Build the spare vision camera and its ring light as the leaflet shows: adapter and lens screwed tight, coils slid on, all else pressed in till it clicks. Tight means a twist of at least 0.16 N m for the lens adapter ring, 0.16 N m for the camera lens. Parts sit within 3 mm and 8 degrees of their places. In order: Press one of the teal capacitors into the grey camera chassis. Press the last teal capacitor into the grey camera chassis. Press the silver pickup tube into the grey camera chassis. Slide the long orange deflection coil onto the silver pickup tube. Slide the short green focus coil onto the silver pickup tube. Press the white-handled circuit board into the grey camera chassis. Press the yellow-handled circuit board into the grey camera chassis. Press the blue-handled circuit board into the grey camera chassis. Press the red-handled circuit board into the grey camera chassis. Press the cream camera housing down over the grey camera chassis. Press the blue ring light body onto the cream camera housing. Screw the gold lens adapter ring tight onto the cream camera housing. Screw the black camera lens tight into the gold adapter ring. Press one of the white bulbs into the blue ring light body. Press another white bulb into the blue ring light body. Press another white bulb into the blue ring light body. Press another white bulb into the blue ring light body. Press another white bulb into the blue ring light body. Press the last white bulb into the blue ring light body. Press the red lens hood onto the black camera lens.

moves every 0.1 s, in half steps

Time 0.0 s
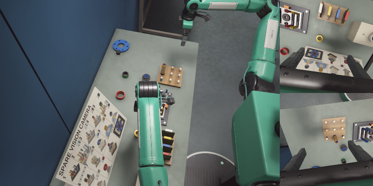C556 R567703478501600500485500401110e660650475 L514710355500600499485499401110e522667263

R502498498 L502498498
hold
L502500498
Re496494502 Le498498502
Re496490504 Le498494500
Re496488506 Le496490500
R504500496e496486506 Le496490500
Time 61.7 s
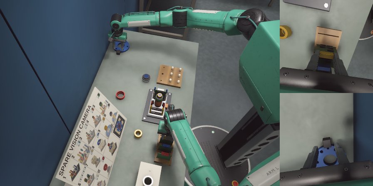C556 R475764514500600500402500520042e566690503 L545753353500600500597500478035e569670267

L502456502
L496438520502500500500
L491428543
L487428563
L484436576502498500500
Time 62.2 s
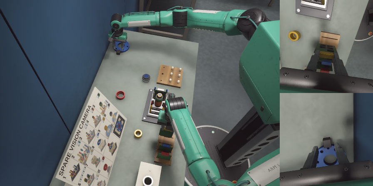C556 R475764514500600500402500520042e566690503 L543738361500600500597500478035e565663272

L481442586
L479448588504500500500
L479456590
L479466590
L481484584502500500500
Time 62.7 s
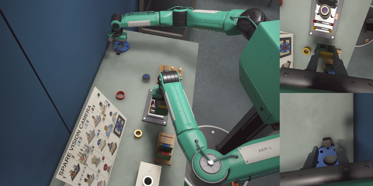C556 R475764514500600500402500520042e567690503 L537726385501600502598500478035e557659293

L484500572504500500500
L491516543
L499524514
L502516500
hold
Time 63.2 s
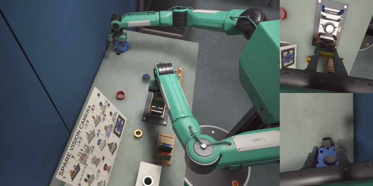C556 R475764514500600500402500520042e567690503 L534729395501600504598500478035e556662303

hold
hold
L502502498498500500500
L502506498
L502510498498502502500
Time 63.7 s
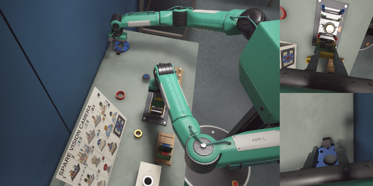C556 R475764515500600500402500520042e567690503 L534730395501600503598500478035e556662303

L502514498
L504532498500500500500
L504550498
L502554498
L502550498
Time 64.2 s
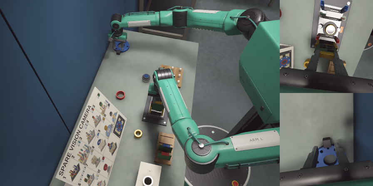C556 R475764514500600500402500520042e567690503 L534740395501600502598500478035e557667305

L502538498
L504526498
L504516498
L502516498
L502518498
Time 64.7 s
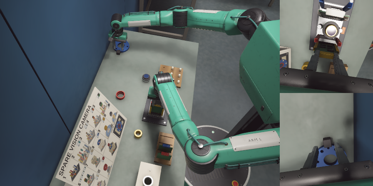C556 R476764514500600500402500520042e566690503 L534745395500600503598500478035e557670305

L502514498
L502504498
L502494498
L502492498
hold
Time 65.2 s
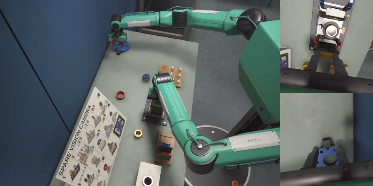C556 R475764515500600500402500520042e566691503 L534745395501600503598500478035e557670305

hold
hold
L502492498500500500510
L502492498500500500509
hold
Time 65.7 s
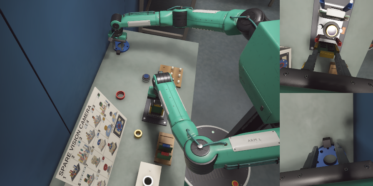C556 R475764515500600500402500520042e567690503 L534744395501600503598500478044e557670305

hold
L504496496
L505478492
L506458479500500502508
L512456449
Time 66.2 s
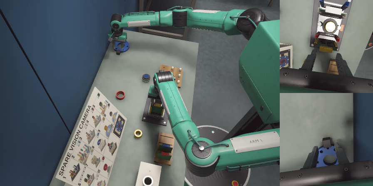C556 R475764515500600500402500520042e567690503 L535739392500600503597501478052e557667302

L516464420498500500500
L518478402
L520488398
L520500398498498500500
L520506398
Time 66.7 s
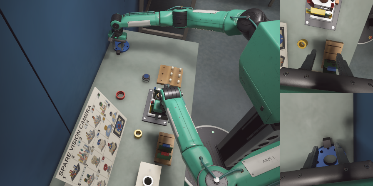C556 R475764514500600500402500520042e567690503 L539736367499600501598501479052e562663280

L522514398
L520520400498500498500
L519528412e535502439
L514532431498500500500
L509530457
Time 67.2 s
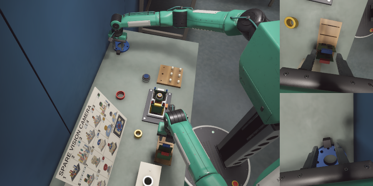C556 R475764514500600500402500520042e567691503 L543742345500600500598500479052e572663260

L506526477
L503516490
hold
hold
hold
L502516500
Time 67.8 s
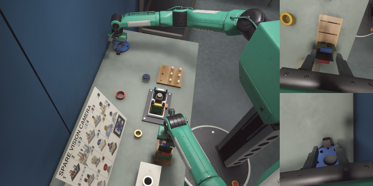C556 R475764514500600500402500520042e566691503 L543745343500600500598500479052e574664258

L502534500
L502538498
L502530498
L502516498
hold
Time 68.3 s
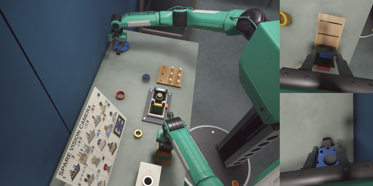C556 R475764514500600500402500520042e566691503 L543753343500600500598500478052e574669260

hold
L502498500500500500460
L502498500500500500460
L502498498500500500460
L504498498500500500490
L504496498500500500490
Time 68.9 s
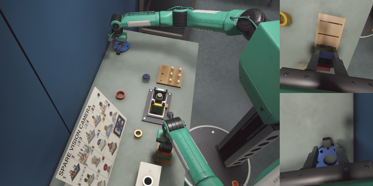C556 R475764515500600500402500520042e567691503 L543753343500600500598500478035e574669260

L502478498500500500490
L502454502
L502432520
L501422542
L501422564
